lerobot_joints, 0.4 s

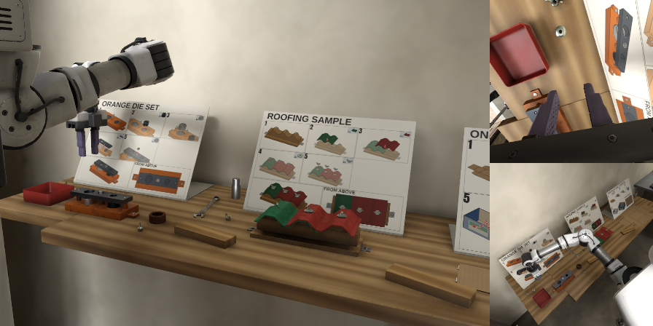R joints 3 104 -99 85 -74 83 -12, 690 358 132, -1 0 -100, 100 2 -1, 34. Torso joints 670. Base. Camera -138 -675 396, 84 50 -22, 52 -86 3
{"j1.pos": 3.5, "j2.pos": 104.4, "j3.pos": -99.3, "j4.pos": 84.9, "j5.pos": -74.1, "j6.pos": 82.7, "j7.pos": -12.0, "grip.pos": 31, "t1.pos": 670.3, "forward.pos": 0.0, "left.pos": 0.0, "turn_left.pos": 0.0}

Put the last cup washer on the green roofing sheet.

{"j1.pos": -8.1, "j2.pos": 99.1, "j3.pos": -102.4, "j4.pos": 73.6, "j5.pos": -77.3, "j6.pos": 81.1, "j7.pos": -17.4, "grip.pos": 31, "t1.pos": 670.3, "forward.pos": -0.1, "left.pos": 0.0, "turn_left.pos": 0.0}
